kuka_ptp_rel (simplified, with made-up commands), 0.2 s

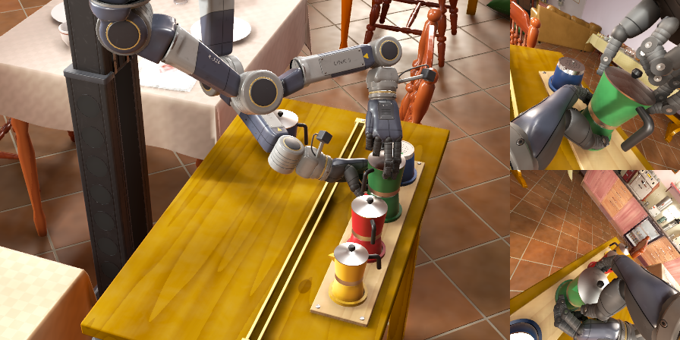R joints -24 61 -35 36 -6 -105 105, 587 -5 145, -1 -1 -100, 38 -93 1, 72, tips 16 6 124, 24 93 126, 6 93 125, -10 43 56, -22 42 51. L joints -52 21 17 54 -80 -55 166, 583 -3 47, 82 -30 -48, -35 -94 0, 67, tips 14 -4 124, 24 -84 125, 6 -87 125, -10 -42 57, -22 -41 52. Torso joints 643. Base. Camera 827 -1453 1159, -29 76 -59, 93 36 0

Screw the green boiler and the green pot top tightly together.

R: PTP_REL {A1 -0.32, A2 0.33, A3 -0.01, A4 -0.81, A5 0.00, A6 -0.03, A7 0.38}
R: GRIP(57.4)
L: PTP_REL {A1 0.03, A2 -0.02, A3 0.02, A4 0.02, A5 0.01, A6 0.06, A7 -0.01}
L: GRIP(71.3)
L: SET_thumb({thumb_x -0.3, thumb_y 3.4, thumb_z -0.1})
L: SET_index({index_x 0.3, index_y -3.0, index_z 0.1})
L: SET_middle({middle_x 0.2, middle_y -3.1, middle_z 0.3})
